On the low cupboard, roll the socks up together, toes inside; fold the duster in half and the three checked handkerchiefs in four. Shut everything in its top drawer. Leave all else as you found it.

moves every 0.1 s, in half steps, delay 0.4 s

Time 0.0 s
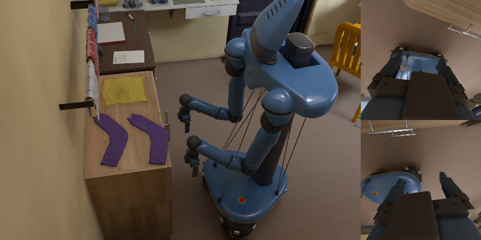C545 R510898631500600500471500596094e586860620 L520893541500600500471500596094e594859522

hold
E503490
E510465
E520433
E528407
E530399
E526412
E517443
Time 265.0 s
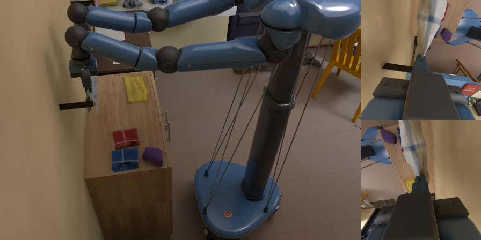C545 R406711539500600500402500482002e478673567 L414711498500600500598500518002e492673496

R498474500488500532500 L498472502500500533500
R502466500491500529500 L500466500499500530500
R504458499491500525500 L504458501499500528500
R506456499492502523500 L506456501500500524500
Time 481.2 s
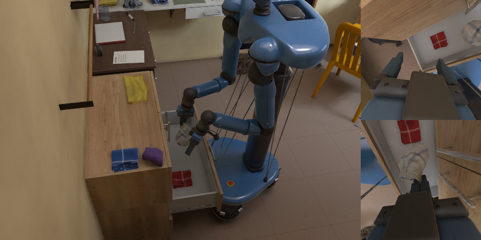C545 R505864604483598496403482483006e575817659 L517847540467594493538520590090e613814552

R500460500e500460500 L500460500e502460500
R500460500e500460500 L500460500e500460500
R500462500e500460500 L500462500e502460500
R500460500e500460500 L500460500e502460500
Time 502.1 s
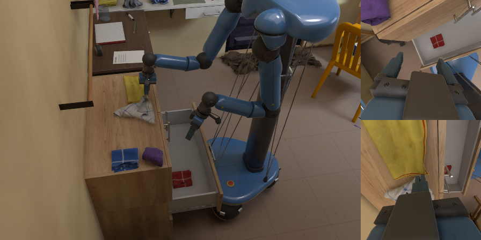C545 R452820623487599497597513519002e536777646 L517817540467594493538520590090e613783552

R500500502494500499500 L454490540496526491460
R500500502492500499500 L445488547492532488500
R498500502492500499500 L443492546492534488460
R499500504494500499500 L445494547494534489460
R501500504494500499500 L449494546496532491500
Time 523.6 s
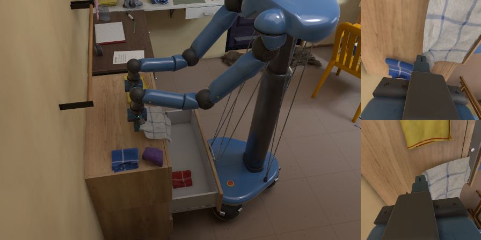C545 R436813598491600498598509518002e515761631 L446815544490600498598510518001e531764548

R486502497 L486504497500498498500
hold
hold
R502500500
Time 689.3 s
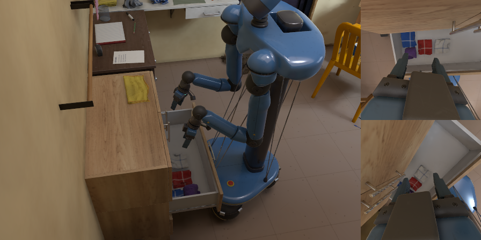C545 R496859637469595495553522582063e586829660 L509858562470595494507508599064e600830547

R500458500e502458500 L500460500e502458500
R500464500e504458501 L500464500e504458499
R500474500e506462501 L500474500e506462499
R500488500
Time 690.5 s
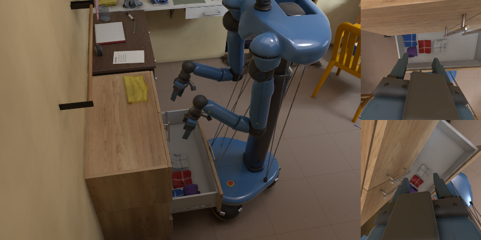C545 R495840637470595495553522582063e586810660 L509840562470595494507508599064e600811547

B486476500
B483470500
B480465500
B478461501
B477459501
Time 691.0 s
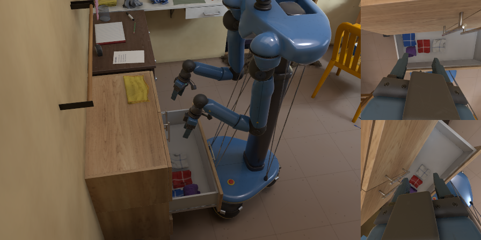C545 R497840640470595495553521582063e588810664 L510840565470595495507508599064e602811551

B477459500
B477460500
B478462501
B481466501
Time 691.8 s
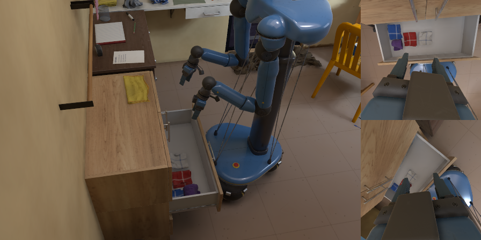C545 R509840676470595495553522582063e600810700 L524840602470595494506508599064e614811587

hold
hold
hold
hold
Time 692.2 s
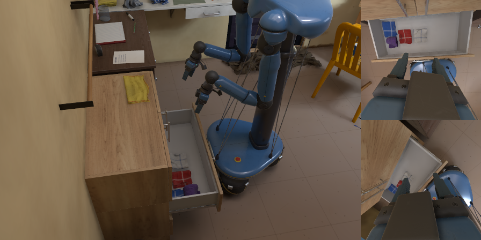C545 R513840688469595494553522582063e604810711 L527840613470595494506508599064e618811598

hold
R480476496498508500500 L478476510496514499500
R461454493494518499500 L456454516490528498500
R451448491492520497500 L444448518489534496500
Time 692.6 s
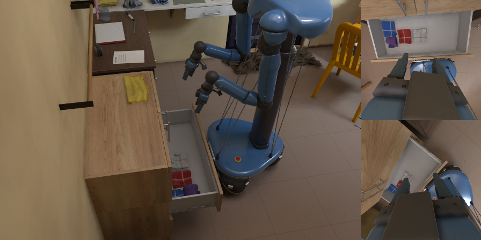C545 R513840687470595494553522582063e604810711 L527840612470595494506508599064e618811598

R449452489494520497500 L442452518491534496500
R447456488494520497500 L441456520490534498500
R447460488494520497500 L442460518490534498500
R447464490494520499500 L442464516491534496500
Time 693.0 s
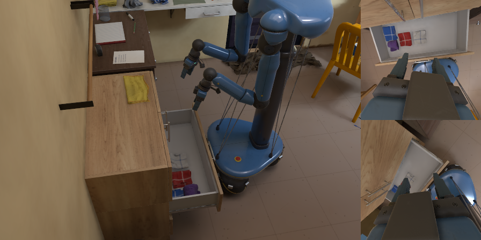C545 R511836687469595495557523579063e598811709 L524836614469595494514510599064e611811600

R445472490494520499500 L439470513491534496500
R441478487494520497500 L437478513491534496500
R439484487494520497500 L434484514491532496500
R435486486494522497500 L432488514493532493500
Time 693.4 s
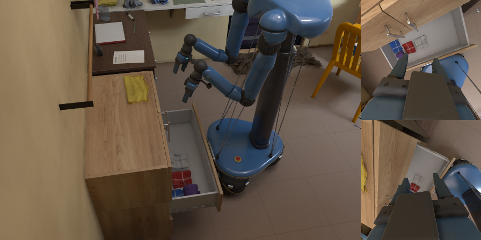C545 R498825684471596495570525567063e581811705 L510825619470595495542518589064e594810605

R434488486495522495500 L429488511494534491500
R432490483495520493500 L427490509494534491500
R430492483496520491500 L425492508494532491500
R432494483498520487500 L427492509496532491500
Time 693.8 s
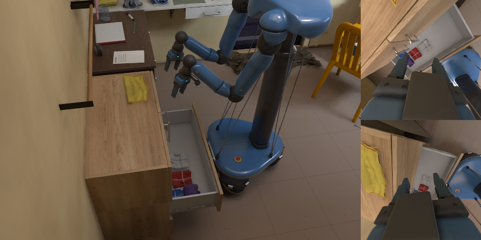C545 R485820682472596495580526554063e566808701 L496820622473596495564522574064e578806608

R436494484499520486500 L431494508496532491500
R442496485498518487500 L436498504496530491500
R446500486500516490500 L442500504498526491500
R452508487500512490500 L449506503500522490500
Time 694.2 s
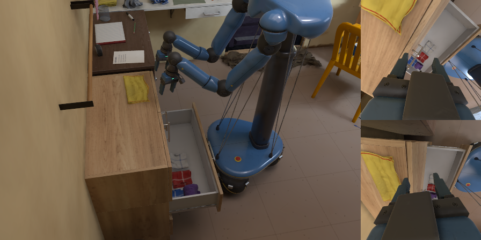C545 R470818678477597496589523539063e550802697 L480818624479598496582519554064e561797611

R456514488500510490500 L453514503500518488500
R457520488500508490500 L455520502500518488500
R463522489502508490500 L461522501500516490500
R479514494501506494500 L478514500501510494500
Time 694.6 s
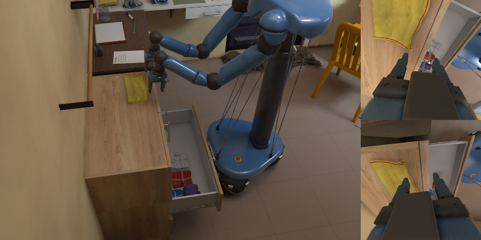C545 R456818675487599498596513525063e535792693 L465818625486599498593514533064e547787613

L494504499
hold
hold
hold
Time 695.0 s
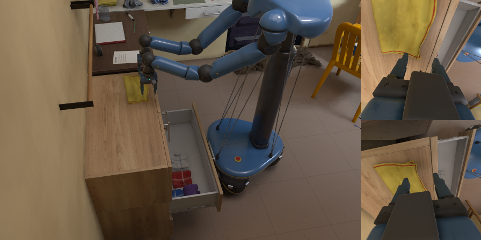C545 R447822672496600499598504519063e525783691 L455822626496600499598504519064e536774613

hold
hold
R500502498 L500500498
hold
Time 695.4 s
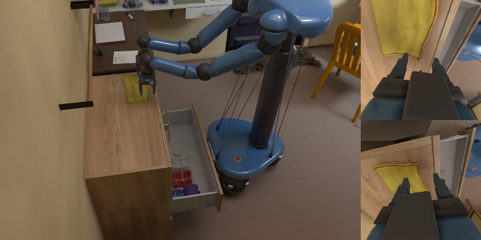C545 R446823672496600499598504518063e524782691 L454822625496600500598504518064e535772613

hold
R500498500
hold
R494506499500500498500 L496508499500500498500
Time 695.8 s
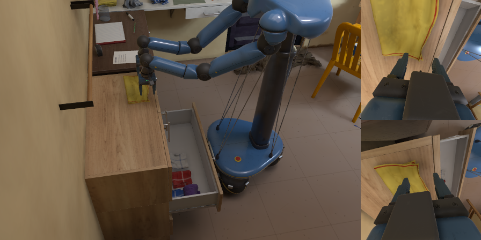C545 R446823672496600499598504518063e524782691 L454823625497600500598504518064e535772613

R484520497501498494500 L488522498501500496500
R478528496501498492500 L486528497501500494500
R480528496501500492500 L488530498501500492500
R488522498501500494500 L494524499501500494500
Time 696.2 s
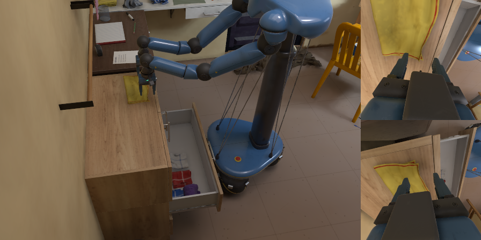C545 R446823672496600499598504518063e524782691 L454823625496600500598504518064e535773613

R496518499 L500518500
R502514498 L502516500
R502512498 L500512500500500500500
R502510500 L500508500
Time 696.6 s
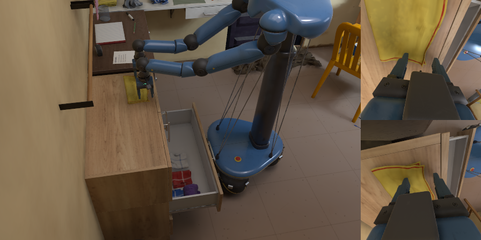C545 R442828671502600500598498519063e518775690 L452829625501600500598499518064e530765613

L502504500
R508504501 L508504501
R514504503 L512504502
R520504504 L518504503
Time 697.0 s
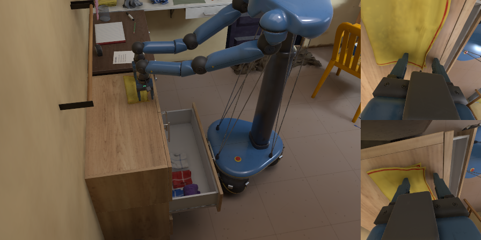C545 R441832671503600501598497519063e517774689 L452832625502600500598498518064e528762613

R526504505 L524504504
R531502506 L529504505
R535502507 L533504506
R539504507 L535504507
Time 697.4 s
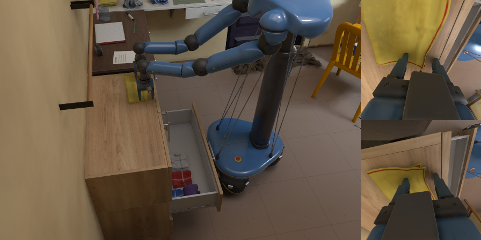C545 R443832671502600500598498519064e519776690 L453832625502600500598498518065e530765613

R543504508 L537504507500500500500
R535502507 L531504506
R518502503
hold
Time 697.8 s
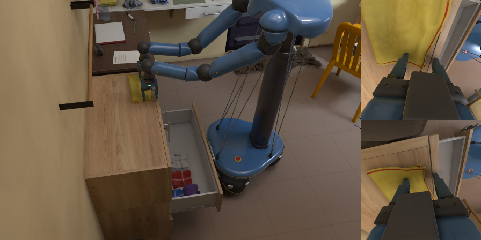C545 R449832672502600500598498519064e525783691 L458832626501600500598499518064e536774613

R500504500500500500500 L502502498
hold
hold
R502506500498500510500 L502508500499500508500
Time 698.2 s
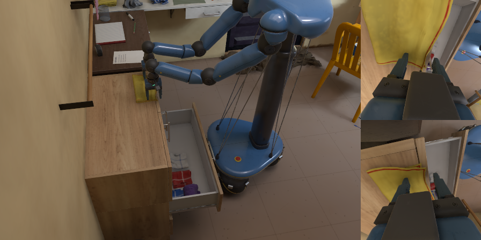C545 R455832673502600500598498519064e530788692 L463833627500600500598500518064e541781613

R504510501496500520500 L504510501496500520500
R506512501496500524500 L506512501496500524500
R506512501496502524500 L506512501496500524500
R506512503496502524500 L506512501496500524500
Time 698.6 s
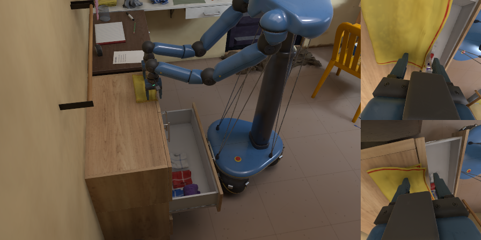C545 R455832673501600500598499519063e530788692 L464832627501600500598499518064e541781613

R504514503496500524500 L506512501496500524500
R504514503496500524500 L506512499496500524500
R506514501496500524500 L506512499496500524500
R508512501496500524500 L506512501496500524500
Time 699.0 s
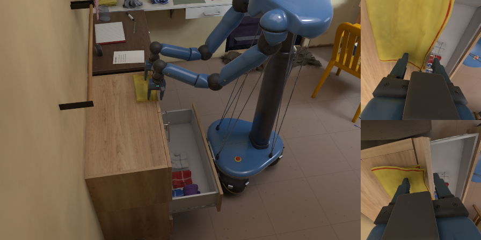C545 R456834673482598497597519517064e540796694 L464834627482598497597519518065e551790613

R506512503496500524500 L506512501496498524500
R506512503496500524500 L506512501496498524500
R506512501496500524500 L506512501496500524500
R506512501496500524500 L506510501496500524500
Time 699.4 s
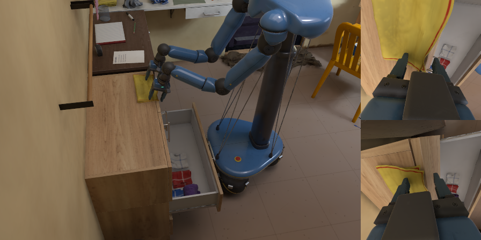C545 R456835673465593493592536517064e551803697 L465835627465594494592535517065e561797612

R506512501496500524500 L506510501496500524500
R506512501496500524500 L506510501495500526500
R508510501496500524500 L506510499495500526500
R508510501496500524500 L506510501496500524500
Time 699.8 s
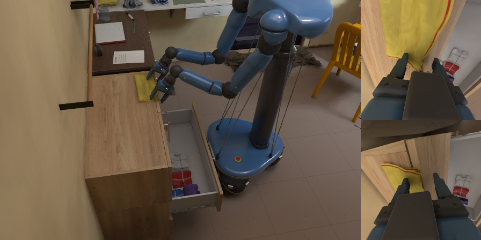C545 R457837674446583490582555515064e563807700 L466837627446584490582555515065e571803612

R506510501495500526500 L506510501496500524500
R506510503495500526500 L506510499496500524500
R508510503496502524500 L508508499495500526500
R508510501496502524500 L510508502495500526500
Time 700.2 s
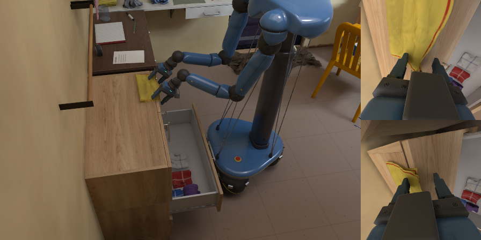C545 R458838674431571487570571513064e574810703 L467838627431571487570570513065e581807610

R510510502498500524500 L510508502496500524500
R509508504498500524500 L510508502496500524500
R509508504496500524500 L510506502495500526500
R509506504495500526500 L510504502495500526500
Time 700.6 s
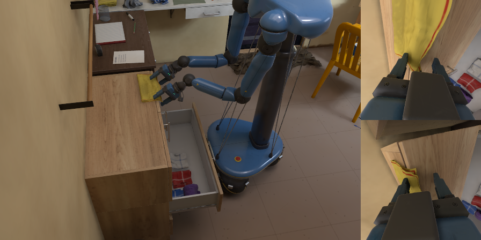C545 R460839674418555485555583509064e583811705 L468839627418556485555583510065e590809608

R512504502496500524500 L512504502498500524500
R510504500497500514500 L508502501499500514500
L504502501499500504500
hold
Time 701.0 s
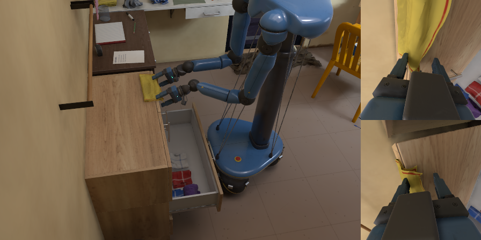C545 R461840675409538484538592507064e590812707 L470841628409539483538592506065e596810606

hold
L498500500
hold
hold
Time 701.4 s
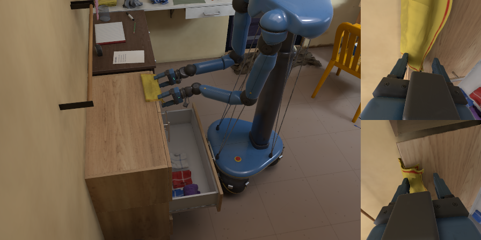C545 R463841675406530483529595505064e593811708 L472841628406530483530595505065e598811606

hold
hold
hold
hold
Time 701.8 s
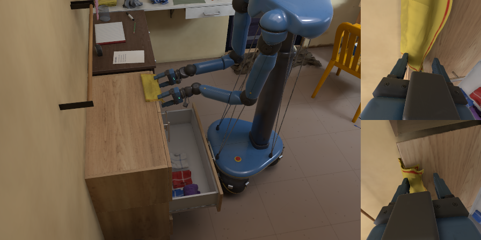C545 R463841675406530483529596505064e593811708 L471841628406530482530595505065e598811606

hold
R492498499500498502500 L492496499499500504500
R486492497499498504488 L484490497499502506487
R488488498499500506500 L488488498499502504500
R496484499499500506477 L498486500499500504476
R504482501499500504500 L504484501499500506500
R506482501497500504464 L506484501499500506490
R504484501 L504484501500500502490
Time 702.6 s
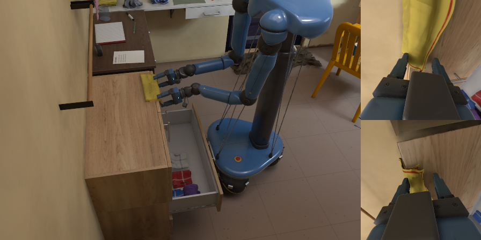C545 R461840674406528482528596505063e592811708 L470840628406528483528596505064e597811606

R504486501500500502481 L502484500500500500490
R506486501 L504486501500500500490
R508486501500500500492 L508486501500500500490
R508488501500500500492 L508488501500500500490
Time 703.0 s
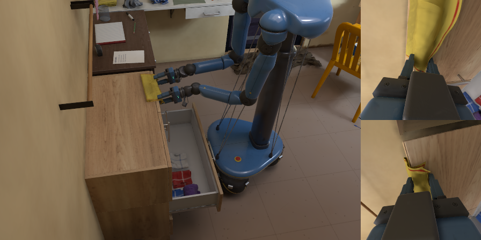C545 R462837674405525482524597504035e593811708 L470837628405524483524597504035e598811606

R508492501500500500495 L508492501500500500492
L506496501500500500495
hold
hold
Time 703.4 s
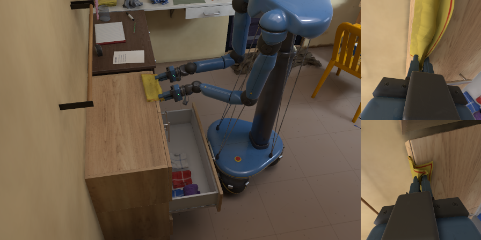C545 R463834675405524482524597504007e595811709 L471833628405525483524597504015e599811605

hold
hold
hold
hold
